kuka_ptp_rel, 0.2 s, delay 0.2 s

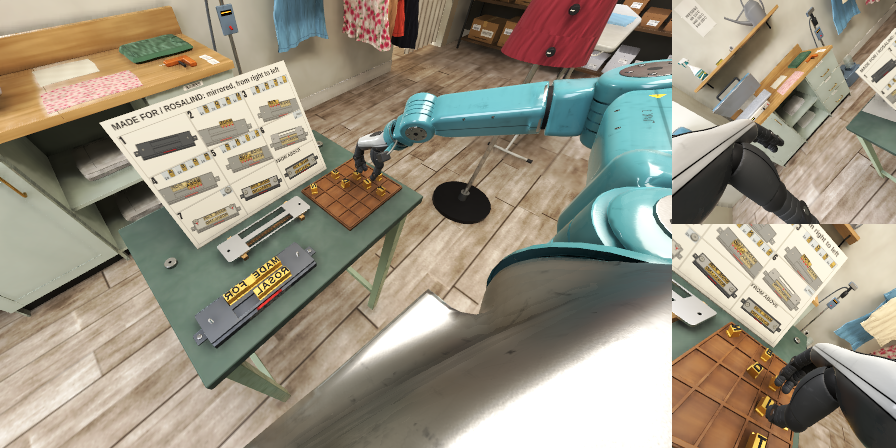R joints 94 81 -109 104 59 -39 42, 488 -441 66, 0 0 -100, 100 -3 0, 26, tips 15 26 124, 23 68 125, 7 67 125. L joints 104 56 -51 94 75 -105 30, 504 352 420, 0 0 -100, -100 0 0, 96, tips 15 12 123, 21 -106 124, 4 -106 125. Torso joints 330. Base. Head -38 52. Camera 119 -46 519, 49 -38 -79, -61 -79 0

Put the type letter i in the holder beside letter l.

R: PTP_REL {A1 1.06, A2 -0.29, A3 -1.56, A4 -0.23, A5 -0.41, A6 0.41, A7 0.71}
R: GRIP(26.2)
L: PTP_REL {A1 0.08, A2 -0.04, A3 0.00, A4 -0.10, A5 -0.01, A6 -0.04, A7 -0.06}
